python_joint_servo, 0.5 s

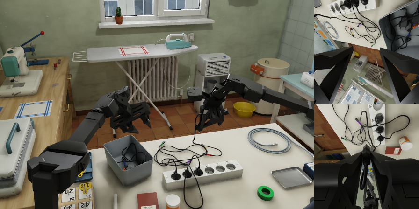R joints 51 19 59 -3 79 -25, 403 -68 265, 28 27 -92, -94 28 -20, 13. L joints 30 15 75 25 62 9, 479 135 243, 22 -57 -80, 32 81 -49, 51. Camera -299 346 789, 83 -28 -48, -32 -95 1
right.servo_j([0.882, 0.336, 1.030, -0.044, 1.374, -0.435])
right.gripper.move(0.013)
left.servo_j([0.529, 0.261, 1.301, 0.445, 1.088, 0.151])
left.gripper.move(0.051)

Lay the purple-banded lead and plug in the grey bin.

right.servo_j([0.908, 0.223, 0.964, -0.060, 1.012, -0.931])
right.gripper.move(0.003)
left.servo_j([0.558, 0.107, 1.687, 1.122, 0.704, -1.090])
left.gripper.move(0.064)
